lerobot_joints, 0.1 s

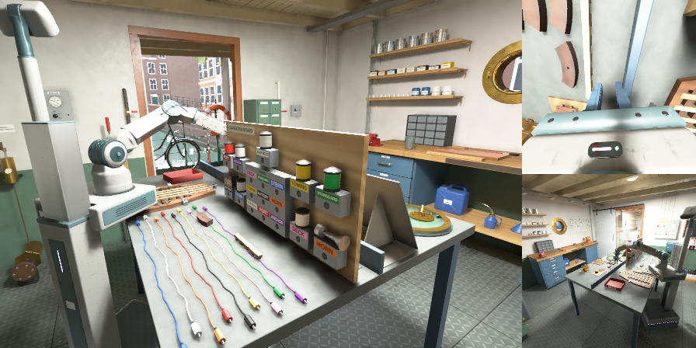R joints 6 63 -47 72 50 57 60, 635 -339 965, 13 -7 -99, -87 48 -15, 23. Torso joints 611. Base. Camera -754 -981 1348, 91 34 -25, 34 -94 -2
{"j1.pos": 6.2, "j2.pos": 62.6, "j3.pos": -46.8, "j4.pos": 71.9, "j5.pos": 50.4, "j6.pos": 56.8, "j7.pos": 60.3, "grip.pos": 21, "t1.pos": 611.5, "forward.pos": 0.0, "left.pos": 0.0, "turn_left.pos": 0.0}

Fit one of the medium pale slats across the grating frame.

{"j1.pos": 8.3, "j2.pos": 66.1, "j3.pos": -49.0, "j4.pos": 66.5, "j5.pos": 55.2, "j6.pos": 52.7, "j7.pos": 66.3, "grip.pos": 21, "t1.pos": 612.0, "forward.pos": 0.0, "left.pos": 0.0, "turn_left.pos": 0.0}
